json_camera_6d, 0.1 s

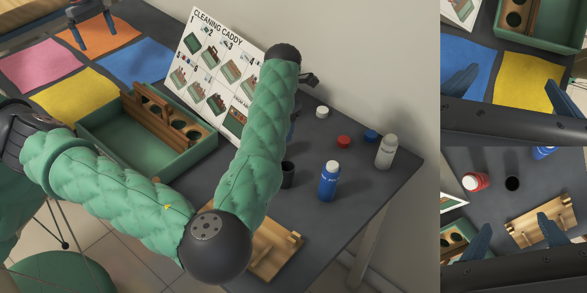R 147 -48 1256, 3 68 73, 53 61 -59, 75. L -393 -348 1581, 30 83 47, -68 53 -50, 110. Base. Camera 1929, 0 -69 -72
{"right": {"position": [0.147, -0.048, 1.256], "rotation": [0.845, -0.409, 0.344, 0.533, 0.609, -0.587], "gripper": 0.075}, "left": {"position": [-0.393, -0.348, 1.581], "rotation": [0.667, 0.174, -0.724, -0.684, 0.530, -0.502], "gripper": 0.110}, "base": [0.000, 0.000, 0.000]}

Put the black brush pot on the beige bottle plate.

{"right": {"position": [0.153, -0.037, 1.259], "rotation": [0.836, -0.421, 0.352, 0.548, 0.608, -0.575], "gripper": 0.075}, "left": {"position": [-0.394, -0.348, 1.581], "rotation": [0.667, 0.175, -0.724, -0.684, 0.529, -0.502], "gripper": 0.110}, "base": [0.000, 0.000, 0.000]}
